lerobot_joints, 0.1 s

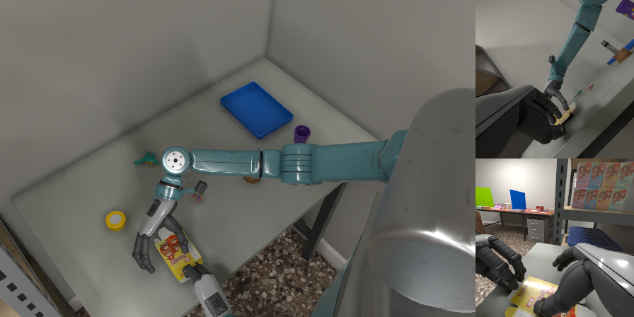R joints 50 11 -38 56 86 -77 -33, 486 -23 30, -52 35 -78, 49 87 7, 73, tips 16 3 125, 21 90 125, 4 91 125. L joints -12 5 -31 108 -18 -7 12, 407 -10 23, 63 -35 -69, -60 34 -72, 13, tips 15 -33 124, 21 -61 125, 4 -61 125. Torso joints 307. Base. Camera 215 302 940, 22 -57 -79, -90 -43 6
{"right_j1.pos": 50.0, "right_j2.pos": 11.3, "right_j3.pos": -38.4, "right_j4.pos": 55.7, "right_j5.pos": 86.3, "right_j6.pos": -76.5, "right_j7.pos": -33.3, "right_grip.pos": 76, "right_thumb_x.pos": 16.0, "right_thumb_y.pos": 2.8, "right_thumb_z.pos": 124.5, "right_index_x.pos": 21.1, "right_index_y.pos": 90.2, "right_index_z.pos": 125.2, "right_middle_x.pos": 4.1, "right_middle_y.pos": 90.6, "right_middle_z.pos": 125.4, "left_j1.pos": -11.6, "left_j2.pos": 4.9, "left_j3.pos": -30.8, "left_j4.pos": 108.4, "left_j5.pos": -17.8, "left_j6.pos": -6.8, "left_j7.pos": 12.2, "left_grip.pos": 13, "left_thumb_x.pos": 14.8, "left_thumb_y.pos": -33.1, "left_thumb_z.pos": 124.0, "left_index_x.pos": 21.1, "left_index_y.pos": -60.7, "left_index_z.pos": 125.1, "left_middle_x.pos": 4.2, "left_middle_y.pos": -61.0, "left_middle_z.pos": 125.0, "t1.pos": 306.8, "forward.pos": 0.0, "left.pos": 0.0, "turn_left.pos": 0.0}

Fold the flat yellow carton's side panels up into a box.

{"right_j1.pos": 50.0, "right_j2.pos": 11.2, "right_j3.pos": -38.5, "right_j4.pos": 55.4, "right_j5.pos": 86.2, "right_j6.pos": -76.4, "right_j7.pos": -33.5, "right_grip.pos": 76, "right_thumb_x.pos": 15.2, "right_thumb_y.pos": 2.4, "right_thumb_z.pos": 124.4, "right_index_x.pos": 21.1, "right_index_y.pos": 90.4, "right_index_z.pos": 125.2, "right_middle_x.pos": 4.1, "right_middle_y.pos": 91.1, "right_middle_z.pos": 125.3, "left_j1.pos": -10.0, "left_j2.pos": 4.2, "left_j3.pos": -31.1, "left_j4.pos": 107.2, "left_j5.pos": -17.6, "left_j6.pos": -7.4, "left_j7.pos": 12.3, "left_grip.pos": 14, "left_thumb_x.pos": 14.8, "left_thumb_y.pos": -32.6, "left_thumb_z.pos": 123.7, "left_index_x.pos": 21.1, "left_index_y.pos": -60.8, "left_index_z.pos": 124.8, "left_middle_x.pos": 4.2, "left_middle_y.pos": -61.2, "left_middle_z.pos": 125.1, "t1.pos": 306.7, "forward.pos": -0.2, "left.pos": -0.1, "turn_left.pos": 0.0}
